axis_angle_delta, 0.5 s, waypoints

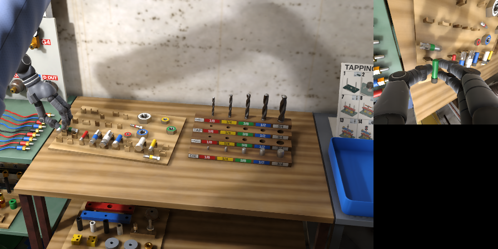R 561 -718 69, -40 -27 -88, -70 -52 48, 10, tips 0 -18 176, 15 14 178, -15 14 178. Base. Camera -827 -119 967, 64 -56 -53, -66 -76 1

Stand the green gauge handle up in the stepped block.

position: -5.4 -5.3 3.2; rotation: -0.35 -0.90 -0.26 12.0; gripper: 0.0; thumb: 0.0 1.3 -0.5; index: 0.0 -1.0 -0.4; middle: 0.0 -1.0 -0.4
base: 0.0 0.0 0.1
